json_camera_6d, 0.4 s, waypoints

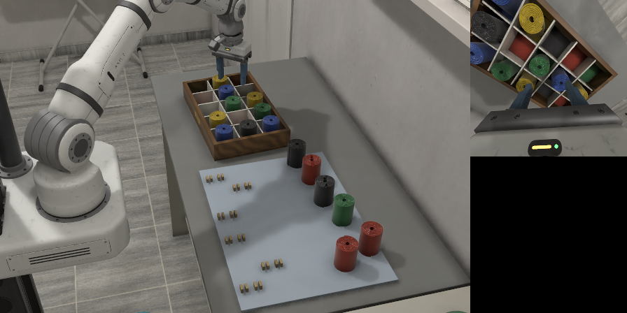R -9 -240 1800, 1 80 61, -87 -28 39, 67. Base. Camera 1804, -1 -80 -60
{"arm": {"position": [-0.009, -0.240, 1.800], "rotation": [-0.485, 0.535, -0.691, -0.874, -0.284, 0.394], "gripper": 0.067}, "base": [0.000, 0.000, 0.000]}

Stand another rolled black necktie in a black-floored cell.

{"arm": {"position": [0.062, -0.164, 1.697], "rotation": [-0.519, 0.520, -0.679, -0.855, -0.304, 0.421], "gripper": 0.067}, "base": [0.000, 0.000, 0.000]}
